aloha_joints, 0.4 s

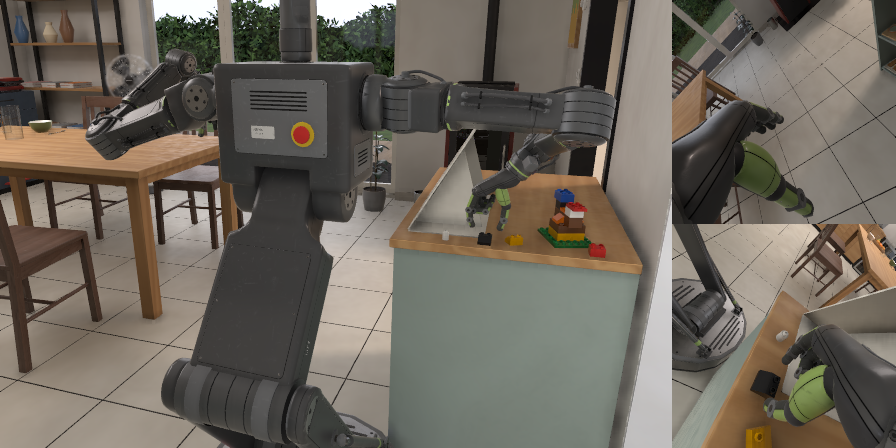R joints 97 97 -117 112 121 -66 -88, 275 -372 858, -1 1 -100, 1 100 1, 32, tips 15 15 125, 15 79 125, 7 44 75, -10 40 66, -22 39 60. L joints -3 69 34 118 72 -90 16, 387 444 1028, 0 0 -100, -100 0 0, 96, tips 15 12 123, 21 -106 124, 4 -106 125, -13 -107 122, -28 -104 102. Torso joints 400. Base. Camera -1017 -465 1265, 89 33 -31, 35 -94 0
[-0.056, 1.204, 0.589, 2.065, 1.259, -1.578, 0.271, 1.00, 0.015, 0.012, 0.123, 0.021, -0.106, 0.124, 0.004, -0.106, 0.125, -0.013, -0.107, 0.122, -0.028, -0.104, 0.102, 1.695, 1.698, -2.041, 1.953, 2.115, -1.153, -1.536, 0.33, 0.015, 0.015, 0.125, 0.015, 0.079, 0.125, 0.007, 0.044, 0.075, -0.010, 0.040, 0.066, -0.022, 0.039, 0.060, 0.400, 0.000, 0.000, 0.000]

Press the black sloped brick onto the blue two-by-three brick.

[-0.056, 1.203, 0.589, 2.065, 1.259, -1.578, 0.271, 1.00, 0.015, 0.012, 0.123, 0.021, -0.106, 0.124, 0.004, -0.106, 0.125, -0.013, -0.107, 0.122, -0.028, -0.104, 0.102, 1.645, 1.653, -2.094, 1.909, 2.132, -1.074, -1.616, 0.33, 0.015, 0.014, 0.125, 0.015, 0.078, 0.125, 0.007, 0.044, 0.075, -0.010, 0.040, 0.066, -0.021, 0.039, 0.060, 0.400, 0.000, 0.000, 0.000]
